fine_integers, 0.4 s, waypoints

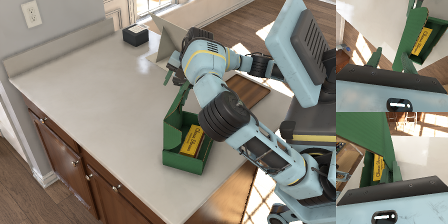R 581 5 159, -15 85 -51, 99 17 0, 7. L 568 90 298, 37 6 -93, -92 -14 -37, 54. Base. Camera 159 885 969, 36 -66 -66, -88 -48 0
58095,474,15864,-14295,-16993,-8167,730,56792,9000,29849,-21476,18408,-3572,5414,0,0,0

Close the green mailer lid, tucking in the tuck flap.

58365,480,15780,-14428,-16860,-8239,21,54994,8570,25780,-22133,18986,-2592,5515,14,7,0
